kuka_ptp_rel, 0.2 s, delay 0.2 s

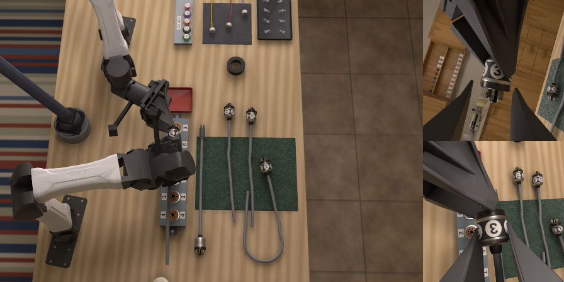R joints 23 -4 99 61 60 99, 326 -57 1030, 14 60 -79, 91 23 34, 30. L joints 66 -6 151 -62 136 91, 312 -30 1027, 94 -32 8, 4 -12 -99, 45. Camera 523 -541 2390, -7 34 -94, 98 19 0

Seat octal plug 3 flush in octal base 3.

R: PTP_REL {A1 -0.38, A2 0.00, A3 0.00, A4 -0.18, A5 1.95, A6 0.22}
R: GRIP(20.0)
L: PTP_REL {A1 -5.42, A2 -0.87, A3 -2.06, A4 10.19, A5 -9.49, A6 2.18}
